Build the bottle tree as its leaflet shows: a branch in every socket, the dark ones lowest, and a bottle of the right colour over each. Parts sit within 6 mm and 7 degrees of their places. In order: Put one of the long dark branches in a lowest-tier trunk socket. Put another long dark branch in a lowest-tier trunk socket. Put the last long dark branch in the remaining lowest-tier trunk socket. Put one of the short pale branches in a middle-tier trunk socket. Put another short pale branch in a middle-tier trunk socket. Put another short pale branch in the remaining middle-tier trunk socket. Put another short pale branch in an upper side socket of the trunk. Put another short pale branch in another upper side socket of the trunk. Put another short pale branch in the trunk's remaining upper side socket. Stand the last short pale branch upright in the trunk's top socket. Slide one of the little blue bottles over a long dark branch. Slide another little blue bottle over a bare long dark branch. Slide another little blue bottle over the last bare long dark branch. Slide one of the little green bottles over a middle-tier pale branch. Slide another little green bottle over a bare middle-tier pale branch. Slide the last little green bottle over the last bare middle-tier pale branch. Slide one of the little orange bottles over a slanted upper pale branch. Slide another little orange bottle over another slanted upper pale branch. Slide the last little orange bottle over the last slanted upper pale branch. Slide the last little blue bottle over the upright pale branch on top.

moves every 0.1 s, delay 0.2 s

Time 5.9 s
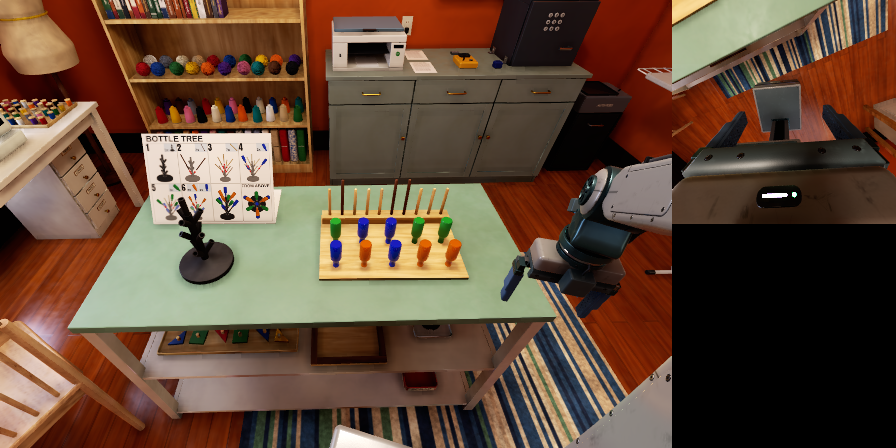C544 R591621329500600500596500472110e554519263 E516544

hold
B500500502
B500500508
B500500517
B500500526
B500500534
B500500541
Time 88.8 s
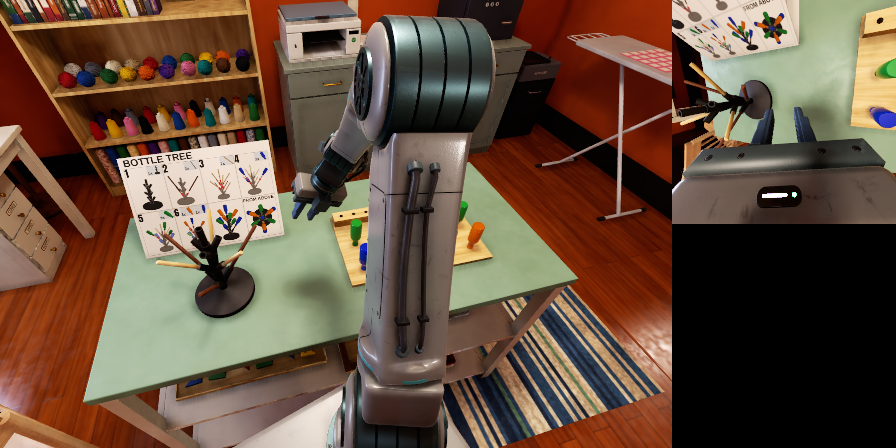C545 R483637395457589516589538526028e519528323 E472546

R542510538503503492500
R541511537503503493500
R541512537503502493500
R541513537504502493500
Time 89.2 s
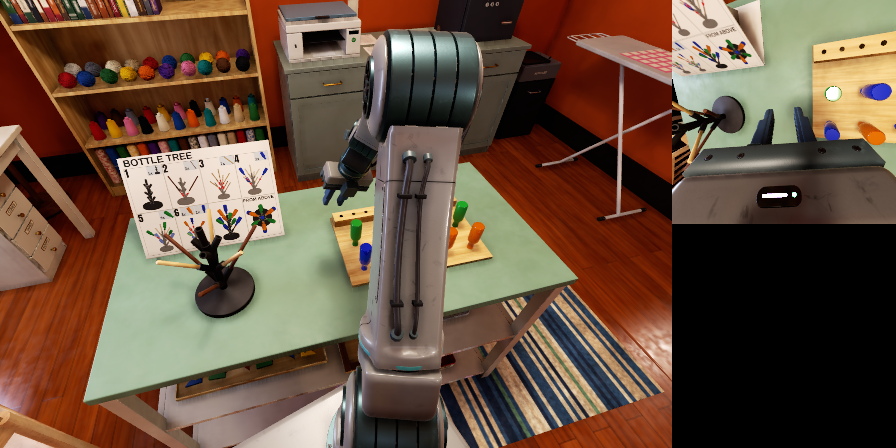C545 R501640411467592521593528524028e521533332 E472546

R541513537504502493500
R541512537503502492500
R541512538503502492500
R540513538503502493500
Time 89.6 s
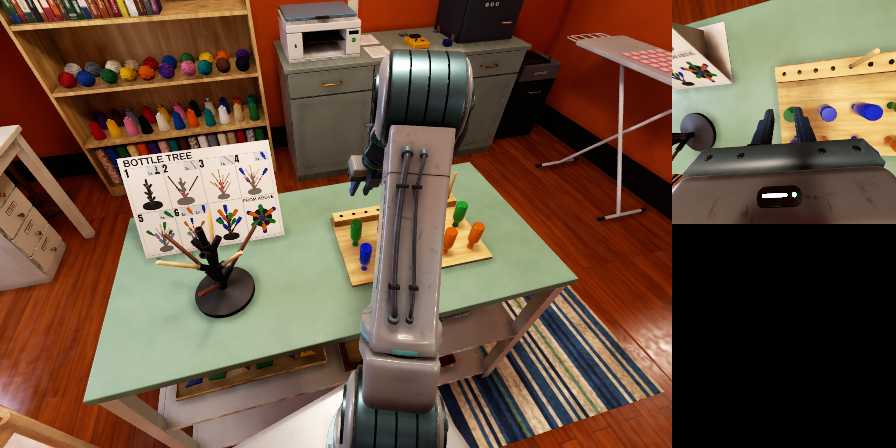C545 R519645427477594526596517523028e524540342 E472546

R540513538503502493500
R537513535503502493500
R531512531503502495500
R524510525502502496500
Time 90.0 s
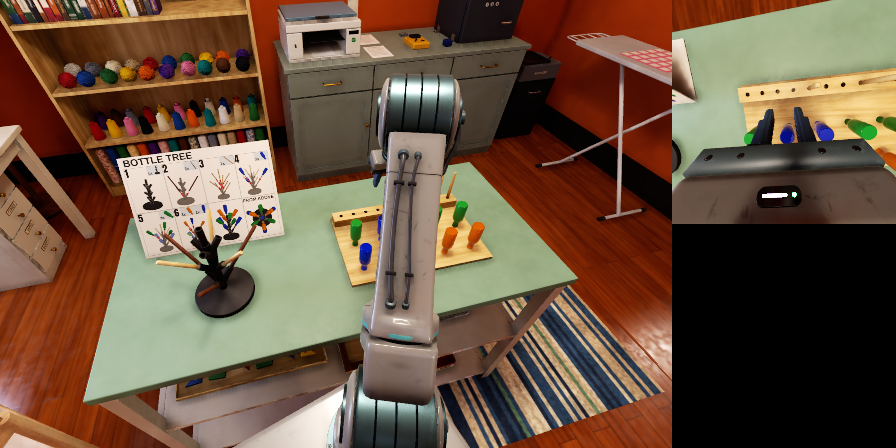C545 R537649442488595530598506521028e527550352 E472546

R517509518
R508507511501500499500
R503504505
hold
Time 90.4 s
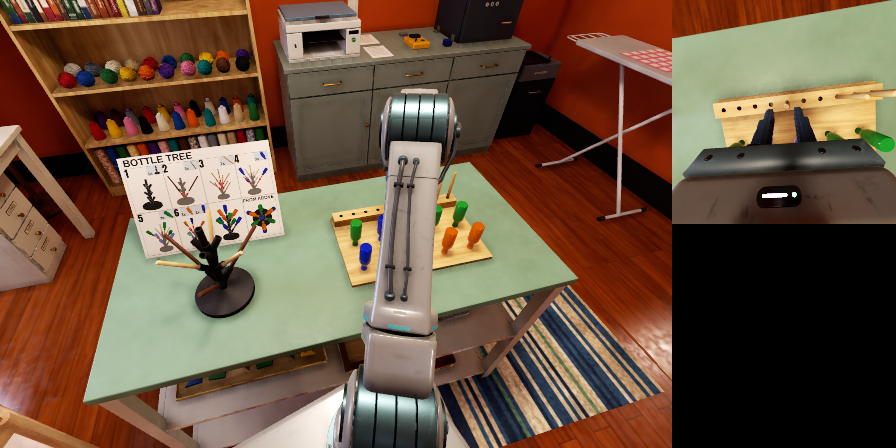C546 R546653451493595532598501519028e530559359 E472546

hold
R499514506501500500500
R499525509
R499530508
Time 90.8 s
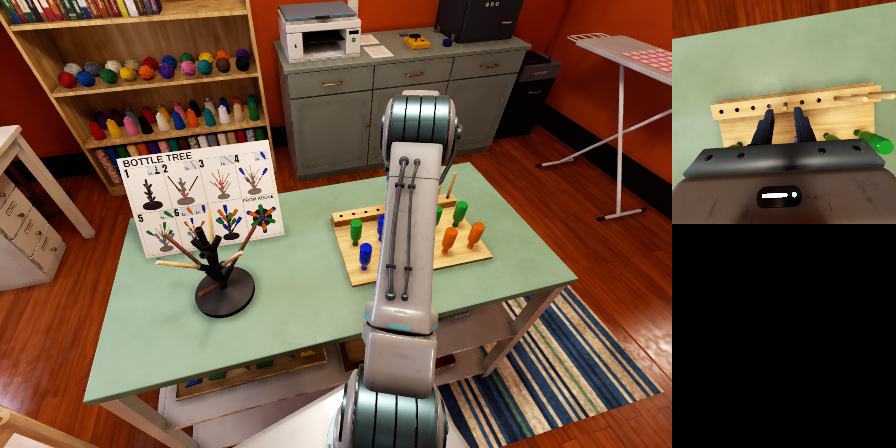C545 R546654452493594533598501519028e531560360 E472546

R499526506
R498520504
R499513504500500500472
R499507503
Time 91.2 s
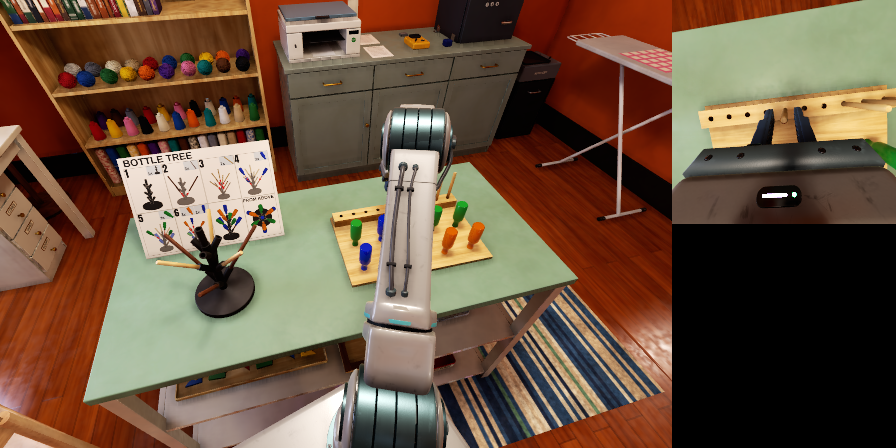C545 R546665454493594533598501519028e532567364 E472546

hold
hold
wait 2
R500493501
R500482502
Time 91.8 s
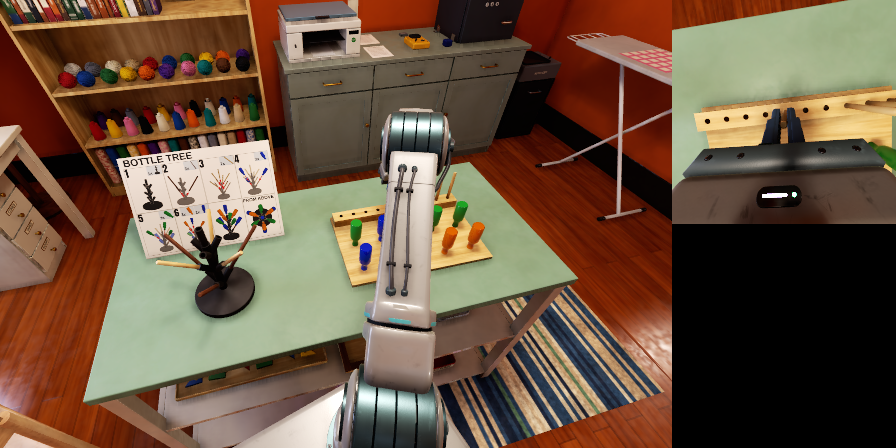C545 R546667455493594533598500519009e532569365 E472546

R500470502
R497465501
R485466495499500502500
R471471489497500503500
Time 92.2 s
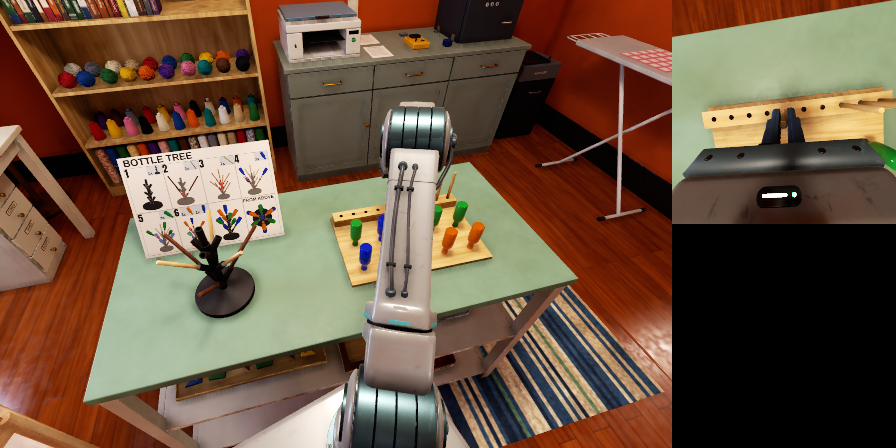C545 R546659455493594533598501519009e531565363 E472546

R460474484495500505500
R455475482494500507500e485471478
R453476480494500508500
R453477478493500508500
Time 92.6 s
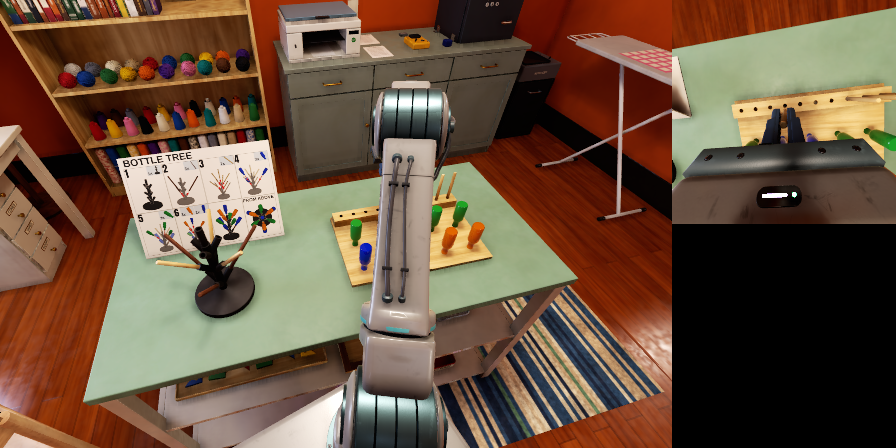C545 R535646450489595530598505519009e526556357 E472546

R453478476493500508500
R454479475493500509500
R453480474493500509500
R454482472493500508500
